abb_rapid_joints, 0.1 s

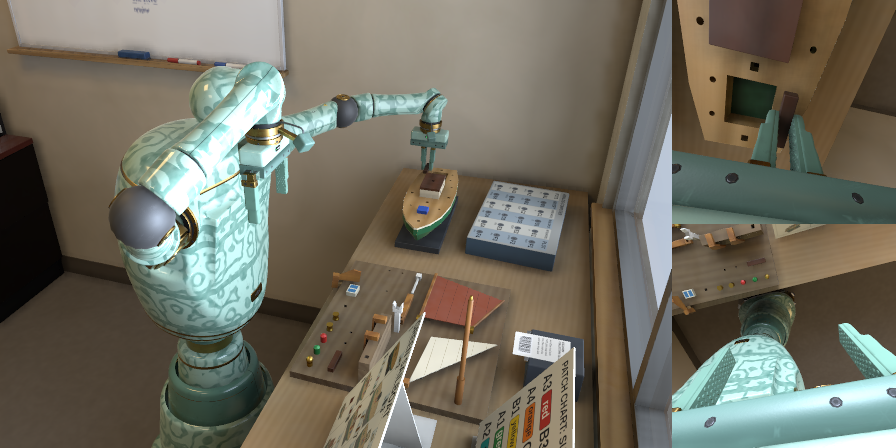R joints 148 47 -86 112 -97 143 -160, 303 -199 1278, 0 0 -100, 0 -100 0, 110. L joints 103 72 -100 40 -119 106 -156, 426 707 971, 0 0 -100, -100 0 0, 13. Torso joints 305. Base. Camera 745 -1089 1800, -29 82 -50, 94 33 -1
T_ROB_R: MoveAbsJ [148.4,46.8,-86.5,112.4,-97.0,143.5,-160.2], vmax, fine, tool0;
T_ROB_R: g_MoveTo 110.0;
T_ROB_L: MoveAbsJ [103.0,71.9,-99.7,40.1,-118.9,106.4,-155.6], vmax, fine, tool0;
T_ROB_L: g_MoveTo 12.8;
Set_torso [304.9];
Set_base [0.0,0.0,0.0];

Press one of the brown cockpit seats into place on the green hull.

T_ROB_L: MoveAbsJ [102.0,71.7,-99.4,39.8,-118.1,105.5,-155.3], vmax, fine, tool0;
T_ROB_L: g_MoveTo 0.0;
Set_base [0.0,0.2,0.0];
